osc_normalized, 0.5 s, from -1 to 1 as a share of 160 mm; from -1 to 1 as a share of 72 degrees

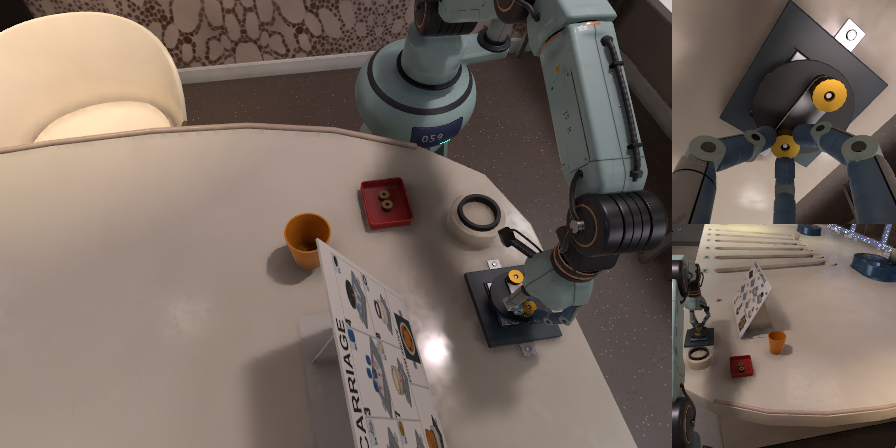R 620 -110 66, 1 0 -100, 4 100 0, 19, tips 0 -16 146, 16 8 146, -15 10 146. Base. Camera 778 -492 723, -51 16 -84, 29 96 1

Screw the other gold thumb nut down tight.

[-0.001, 0.005, -0.005, 0.002, 0.003, -0.773, 0.94, 0.000, 0.000, 0.000, 0.000, 0.000, 0.000, 0.000, 0.000, 0.000, 0.000, 0.000, 0.000]
